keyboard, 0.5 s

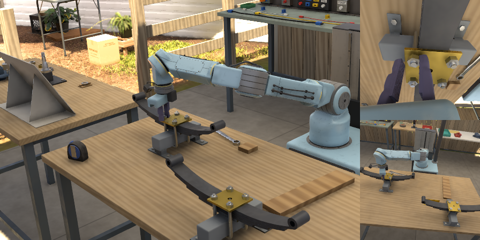R -99 699 1804, 0 100 1, 54 0 84, 25. Camera 824, -3 37 93, 100 7 0

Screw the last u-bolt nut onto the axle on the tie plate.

> a6 w5 q40 x1
